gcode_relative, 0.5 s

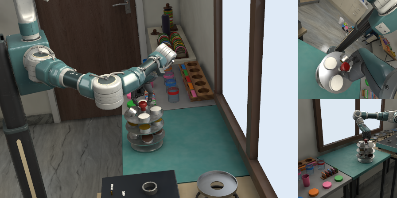R 419 -262 1001, 1 0 -100, -93 36 0, 16, tips 15 25 124, 15 68 125, 7 45 63, -10 43 56, -22 41 51. Base. Camera 23 -1631 1745, 26 85 -46, 94 -34 -9

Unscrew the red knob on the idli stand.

G91 G1 X0.4 Y1.3 Z0.2 A-0.2 B-0.1 C-24.0 S19.2
M100 (thumb) 2.1 -13.4 2.8
M100 (index) -0.9 13.4 2.7
M100 (base) 0.1 0.1 0.0
